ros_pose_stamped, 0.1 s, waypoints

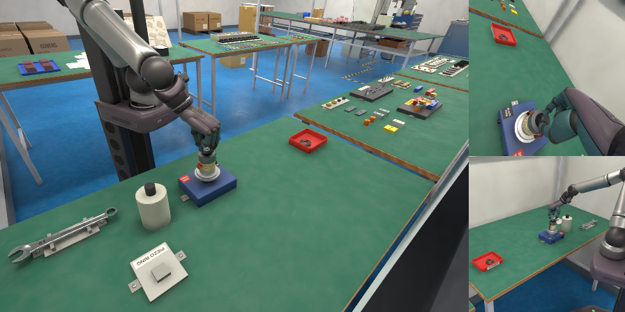R 487 -193 155, -1 0 -100, 95 30 -1, 5, tips 14 32 124, 16 60 125, 7 44 69, -10 40 61, -21 40 55. Base. Camera 810 -679 542, -35 74 -58, 89 46 4
pose: {position: {x: 0.4866, y: -0.1927, z: 0.1551}, orientation: {x: -0.590, y: -0.808, z: 0.002, w: 0.003}}
gripper: {position: 0.0054}
thumb: {thumb_x: 0.0142, thumb_y: 0.0315, thumb_z: 0.1239}
index: {index_x: 0.0164, index_y: 0.0603, index_z: 0.1254}
middle: {middle_x: 0.0065, middle_y: 0.0436, middle_z: 0.0686}
ring: {ring_x: -0.0095, ring_y: 0.0403, ring_z: 0.0607}
little: {little_x: -0.0205, little_y: 0.0397, little_z: 0.0546}
base: {forward: 0.0000, left: 0.0000, turn_left: 0.000}

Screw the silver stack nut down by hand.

pose: {position: {x: 0.4860, y: -0.1927, z: 0.1546}, orientation: {x: -0.812, y: -0.583, z: 0.002, w: -0.001}}
gripper: {position: 0.0000}
thumb: {thumb_x: 0.0168, thumb_y: 0.0471, thumb_z: 0.1192}
index: {index_x: 0.0186, index_y: 0.0438, index_z: 0.1196}
middle: {middle_x: 0.0065, middle_y: 0.0436, middle_z: 0.0652}
ring: {ring_x: -0.0095, ring_y: 0.0412, ring_z: 0.0574}
little: {little_x: -0.0210, little_y: 0.0407, little_z: 0.0517}
base: {forward: -0.0002, left: 0.0001, turn_left: 0.000}
